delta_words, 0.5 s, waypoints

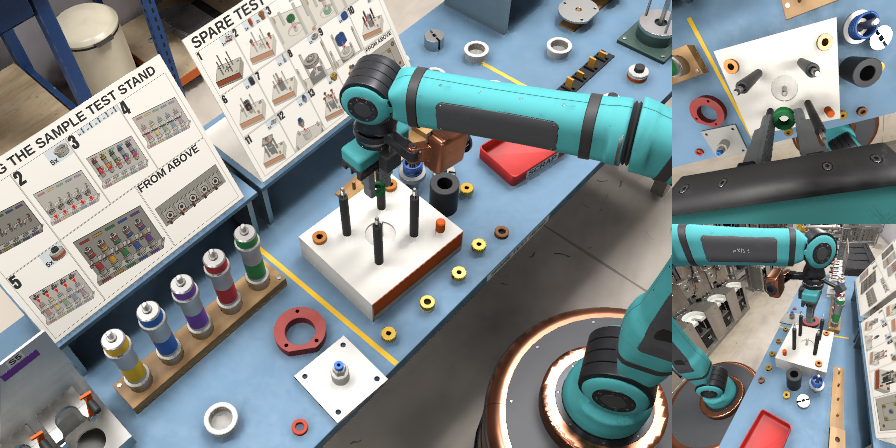R -3 1006 830, 0 100 0, 76 0 65, 26. Camera 1216, -6 80 60, 100 7 0

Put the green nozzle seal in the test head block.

R right 1 down 85 away 1 close 26
